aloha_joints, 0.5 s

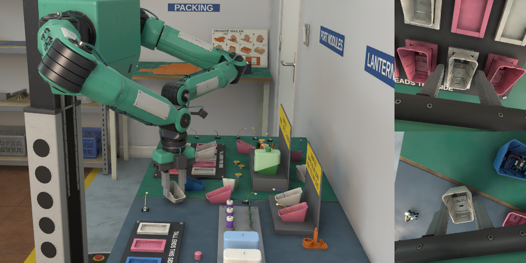R joints 87 58 -121 122 -111 62 -70, 429 -283 832, 0 1 -100, 66 75 1, 38. L joints 68 16 -103 121 62 -86 122, 337 -10 839, 0 1 -100, 24 -97 -1, 53. Torso joints 680. Base. Camera 890 -1567 1382, -28 92 -27, 96 30 1
[1.180, 0.287, -1.794, 2.104, 1.076, -1.500, 2.126, 0.48, 1.516, 1.021, -2.115, 2.133, -1.937, 1.090, -1.216, 0.34, 0.680, 0.000, 0.000, 0.000]

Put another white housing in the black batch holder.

[1.283, 0.385, -1.701, 2.184, 1.213, -1.543, 2.042, 0.48, 1.629, 1.027, -2.037, 2.220, -1.807, 1.213, -1.019, 0.33, 0.680, 0.000, 0.000, 0.000]
